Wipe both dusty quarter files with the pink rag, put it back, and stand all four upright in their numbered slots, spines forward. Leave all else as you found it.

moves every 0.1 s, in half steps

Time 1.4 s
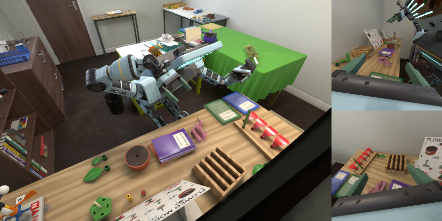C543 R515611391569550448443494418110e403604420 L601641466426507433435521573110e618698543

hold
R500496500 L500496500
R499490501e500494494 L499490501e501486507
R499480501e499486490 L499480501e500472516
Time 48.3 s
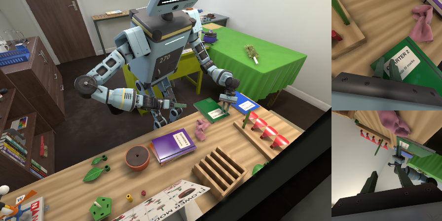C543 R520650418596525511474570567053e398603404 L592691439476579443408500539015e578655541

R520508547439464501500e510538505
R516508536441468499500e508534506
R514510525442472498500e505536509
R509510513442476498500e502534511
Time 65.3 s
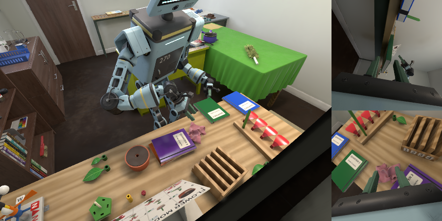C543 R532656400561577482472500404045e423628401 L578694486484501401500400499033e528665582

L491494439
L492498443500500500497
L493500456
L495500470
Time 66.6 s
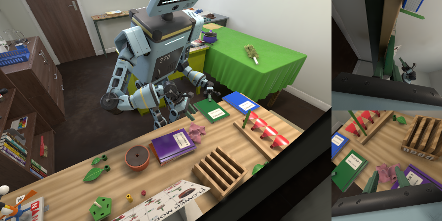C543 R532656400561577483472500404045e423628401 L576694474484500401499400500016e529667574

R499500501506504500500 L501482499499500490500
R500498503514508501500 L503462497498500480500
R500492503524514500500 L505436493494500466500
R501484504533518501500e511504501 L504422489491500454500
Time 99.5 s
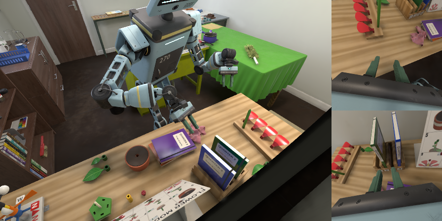C543 R528646369555567450429506430026e421610394 L597653467497576435400500505040e568662550

R516544603509478510500
R519542600506478513500
R518540593503478516500e533518498
R513530572502480514500
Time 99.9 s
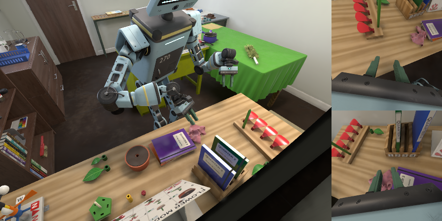C543 R532654389555574462441502419026e426615394 L597653467497576435400500505040e568662550

R508520549501486513500
R504512526501492507500
hold
hold
hold
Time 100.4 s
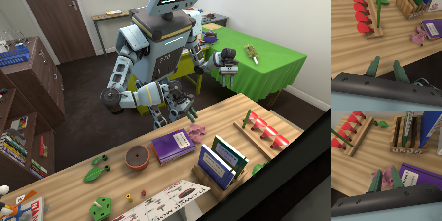C543 R533656394554577465445500416026e429616393 L597653467497576435400500505040e568662550

hold
hold
R499500499
R499502499
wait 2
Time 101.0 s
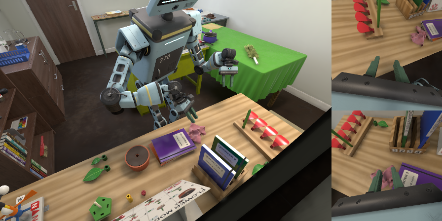C543 R533657394554577465445500416026e429616394 L597653467497576435400500505040e568662550

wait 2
B500498499
B499495498
B498492498
B498490497
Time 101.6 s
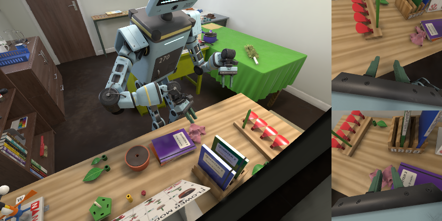C543 R531657393553577465445500417026e427616393 L596653465497576435400500506040e566662549

B497487496
B497485495
B496483495
B496481494
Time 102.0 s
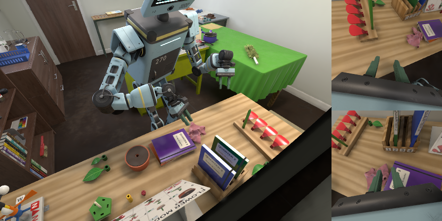C543 R523657388553577464444500417026e419616390 L589653460496576435400500507040e561662544

B495478493
B495476493
R499500499 B494474492
B494472491
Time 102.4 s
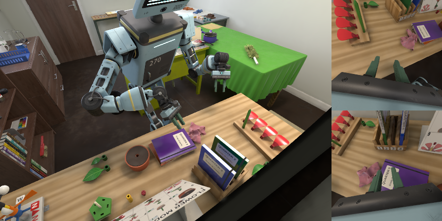C543 R512657382552577463442500419026e408616386 L579653452494576436400500509040e553662537

B494471491
B493469490
B493467490
B493466489
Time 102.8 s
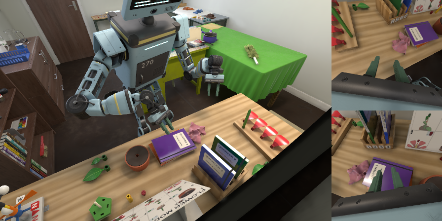C543 R496657374551577462440500420026e392616381 L565653442492576436401500512040e541662528

B492465489
B491463488
B492462488
B492462488
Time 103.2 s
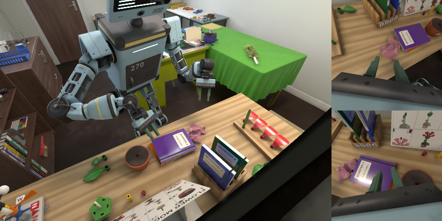C543 R477656365550577460437500422026e373616375 L549653431490576436401500516040e528662517

B491461488
B491460488
B491460487
B491460487
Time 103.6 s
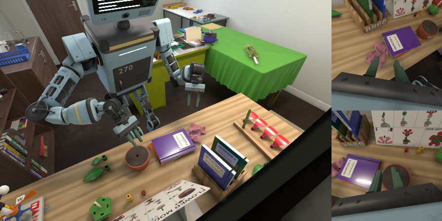C543 R456656356548577458434500425026e353616370 L530653419488576436402500519040e513662506

B491460487
B491460488
B491460488
B491460488
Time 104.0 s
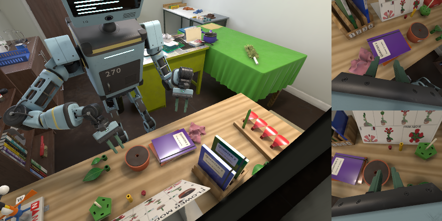C543 R435657347547577456431500427026e332616366 L511653408485576437403500523040e497662495

B492461487
B492462488
B492463488
B492464489
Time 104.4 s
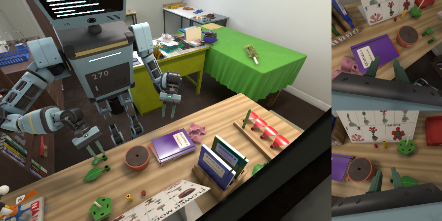C543 R414657340545577455429500430026e312616362 L493653398483576438404500526040e482662486

B492465489
B493467490
B493469490
B493470490
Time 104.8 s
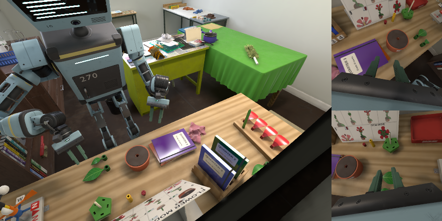C543 R395657334543577453426500432026e295616360 L476653389481576438404500530040e468662478

B494471491
B494473492
B495475492
B495478493
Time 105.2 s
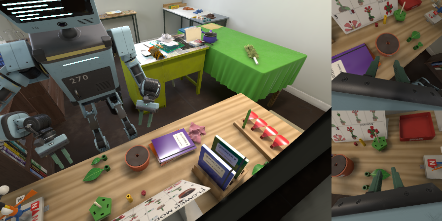C543 R380657330542577452425500434026e280616358 L462653383480576439405500532040e457662472

B496480494
B496482494
B496484495
B497487496
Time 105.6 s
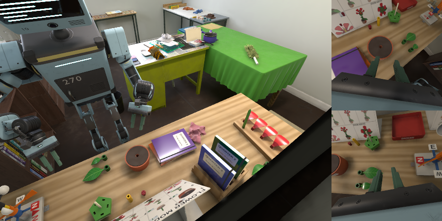C543 R370657328541577451424500436026e271616357 L453653379479576439406500534040e449662468

B498489496
B498491497
B499494498
B499497499
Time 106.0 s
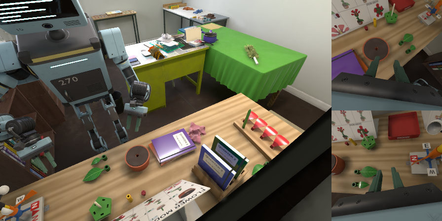C543 R365657326541577451423500436026e266616357 L448653377478576439406501535040e445662466

hold
hold
hold
hold
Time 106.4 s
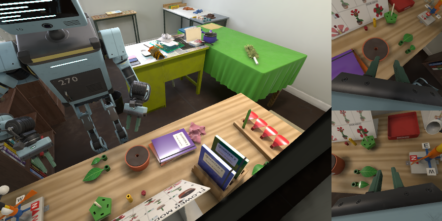C543 R365657327541577451423500436026e265616357 L448653377478576439406500535040e445662466

L514506498496500501497
L533512495490498501500
L561520494490496501493
L584524492492494499487
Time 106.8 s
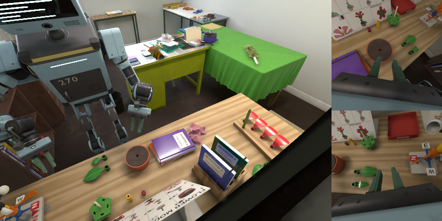C543 R365657327541577451423500436026e265616357 L455656376478573435406501533030e446662468

L595528493494490500500
L597532495500488500495
L598536496504484499500
L597540497507482499495
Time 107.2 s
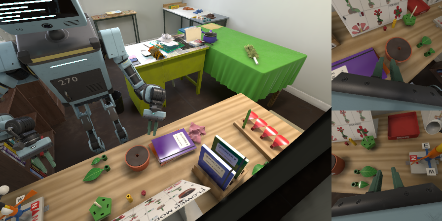C543 R365657327541577451423500436026e265616357 L476662375484573433403502525019e451660469

L592546499510480499500
L591550497514478498500
L581560498517478498500
L570566497516480500500
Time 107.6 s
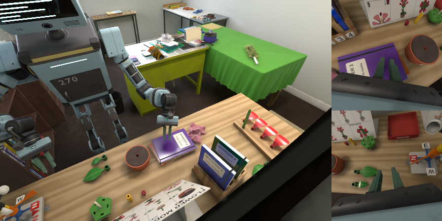C543 R365656327541577451423500436026e265616357 L496673374494579439400501510014e456657465

L550564499514482501500
L531558499513486499500
L513548499507492499500
L504532499504496499500e500500503
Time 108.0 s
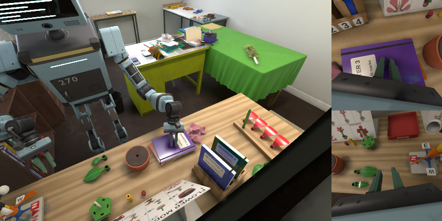C543 R365657327541577451423500436026e265616357 L504686373500583445400500500014e457655462

L500516500
hold
hold
hold
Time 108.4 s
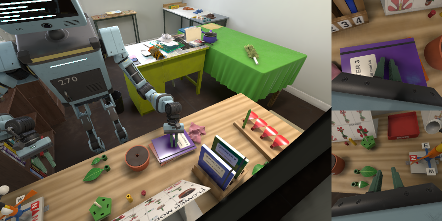C543 R365657327541577451423500436026e265616357 L504686373501584445400500499013e458655463

L500512503
L495514512501498501500
L490514525501496501500
L483514541503496500500
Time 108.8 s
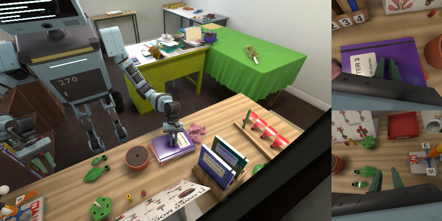C543 R365657326541577451423500436026e265616357 L503686376502583444400501497014e456656465

L478516557504494502500
L476516564503494503500
L476516564503494503500
L479514564505494503500
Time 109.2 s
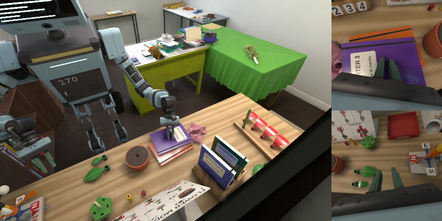C543 R365657327541577451423500436026e265616357 L499686388505582444400501493014e451661476

L479516564505494503500
L480518565505494503500
L480520565505494503500
L480522565505494503500
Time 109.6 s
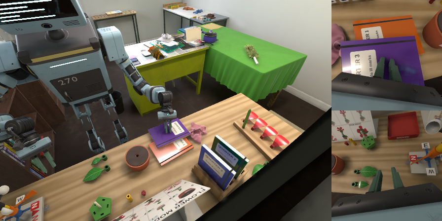C543 R364657327541577451423500436026e265616357 L496686400507583444401501489014e446663486

L482524564505494503500
L487518549
L491512532503498503500
L495508515
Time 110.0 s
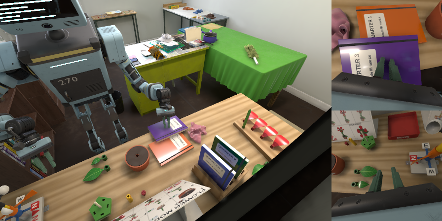C543 R365657327541577451423500436026e265616357 L494688409509583445401501486014e441664495

L495506507
hold
hold
hold
L498490507501498504500
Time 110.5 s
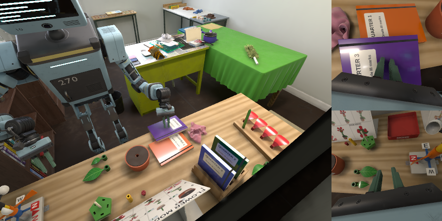C543 R365656327541577451423500436026e265616357 L493688410508583446401501486014e441664496

L499472517499496508500
L499448533492492518500
L500438551488490529506
L502444562482488540500
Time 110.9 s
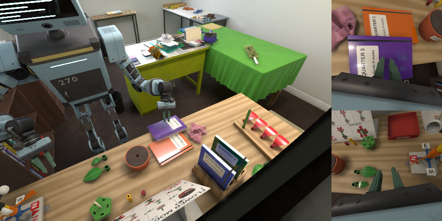C543 R365656327541577451423500436026e265616357 L493678417501582442403487481020e442664498

L505458565476486545508
L503478564472484549500
L504490558470484551507
L505502551469486549500
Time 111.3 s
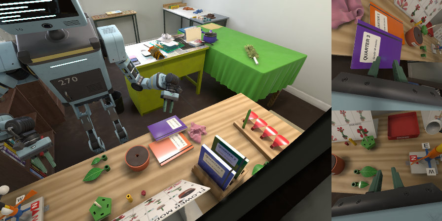C543 R365656327541577451423500436026e265616357 L495672430482565427416450477035e439664501

L506510546469486546506
L507518542468484545500
L508524536466484546503e489498518
L509530532466484543500e493498517
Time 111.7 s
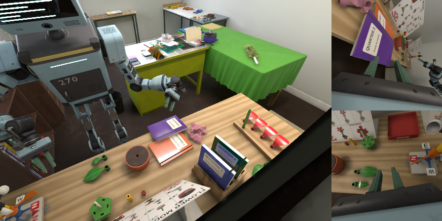C543 R365656326541577451423500436026e265616357 L496675439472537411442420485044e436664502

L512538529466482543500e495498510
L510546520466480543500e499500501
L513554515468480542500
L512562505469480538500
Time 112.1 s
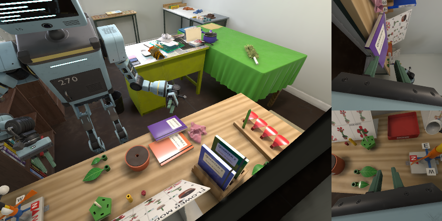C543 R365656327541577451423500436026e265616357 L500685445479505402472404501044e436664502

L511564498471482534500
L506554492480488526500
L505538490489492515500
L502520493495496507500
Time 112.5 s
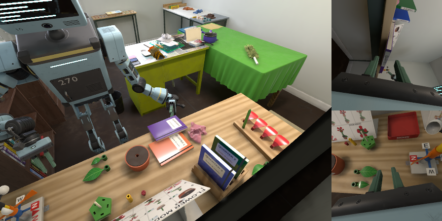C543 R365657327541577451423500436026e265616357 L502696444490485402490402516044e441664495

hold
L500502500
hold
hold
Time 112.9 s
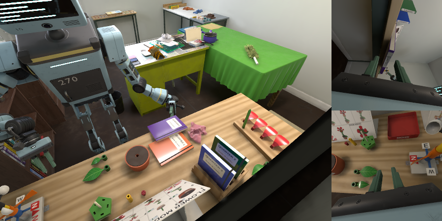C543 R365657327541577451423500436026e265616357 L502697444490485402491402516044e442664495

L501492489501504499497
L502486475501506499500
L499486453
L495488440500502500489
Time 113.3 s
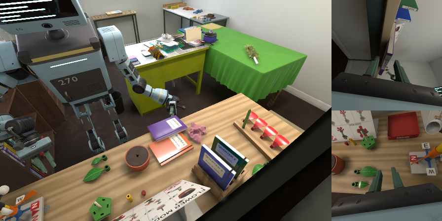C543 R365656327541577451423500436026e265616357 L502695438488486402491402515041e441664492

L493490444
L495494461
L497498481
hold
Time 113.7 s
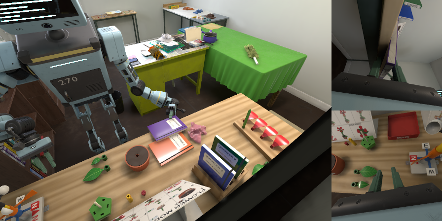C543 R365657327541577451423500436026e265616357 L501694430487486402491402516030e439665488

hold
L500500500500500500470
hold
hold
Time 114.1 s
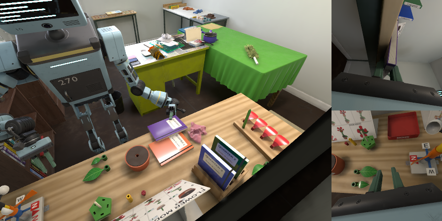C543 R365657327541577451423500436026e265616357 L501693430487486402491402516016e439665488

hold
hold
hold
L506484498502496496500
L516464494505488488500
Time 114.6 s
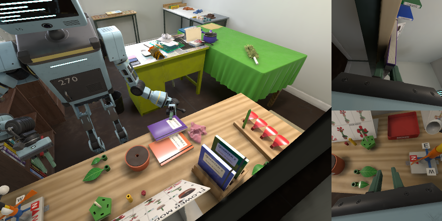C543 R365657327541577451423500436026e265616357 L501693429488487402489402514016e438666488

L525438489504478475500
L535416482502470463500
L530420479507468459500
L528422478507468459500
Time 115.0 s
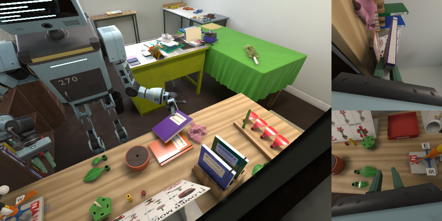C543 R365657326541577451423500436026e265616357 L507678426505494400464407503016e427668488

L527424473507470456500e465506467
L526428472507472454500e473504460
L525432467507474454500
L522434464509476452500
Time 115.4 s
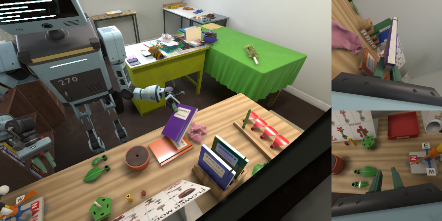C543 R365657326541577451423500436026e265616357 L512663420526496403436425486016e421669481

L521434460510478451500
L520434459510480451500
L519434452513484451500
L518434444519486452500
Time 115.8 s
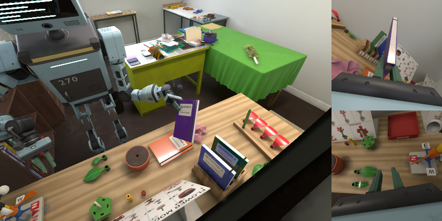C543 R365657327541577451423500436026e265616357 L516649410539494408417455468016e420668473

L518434436524488455500e525492459
L517434429529492458500e535490455
L516440422536496468500e548484452
L516446419539498481500e556478442
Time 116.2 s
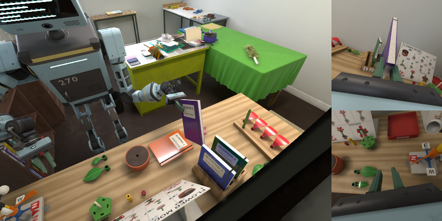C543 R365657327541577451423500436026e265616357 L520636395544503410411490456016e427666464

L516454419541496495500
L516464422545492508500
L516474427544486517500
L518482436540482524500e537432400
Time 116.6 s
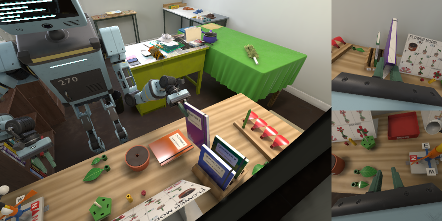C543 R365656326541577451423500436026e265616357 L524629378549535420414503449016e440656446

L524492436533482525500e518422393
L531496432523486520500e510418403
L543502425511492512500e522430435
L557504420503498503500
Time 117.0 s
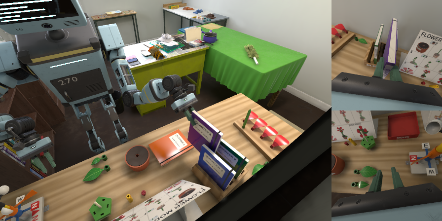C543 R365657326541577451423500436026e265616357 L531629363549557434420500440016e445639426

L561504422
L557502426
L543500443
L529500464
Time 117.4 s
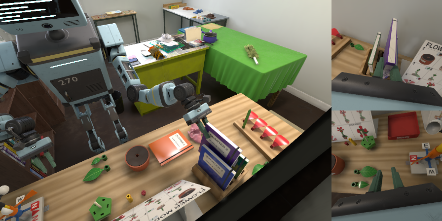C543 R365657326541577451423500436026e265616357 L543630347549557435420500440016e455626421

L514500482
hold
L500500500
hold
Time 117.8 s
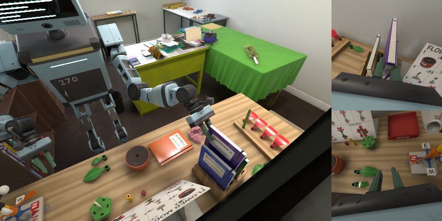C543 R365657327541577451423500436026e265616357 L545630345549557434420500440016e456624421

L500502500497500497500
L507514502495500494500
L510528502492500494500
L508536501
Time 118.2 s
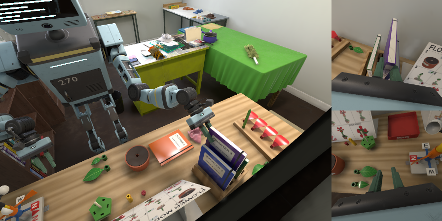C543 R365657326541577451423500436026e265616357 L546633345551554433420501440016e456626422

L504536496
L506528492
L506522489
L508514491
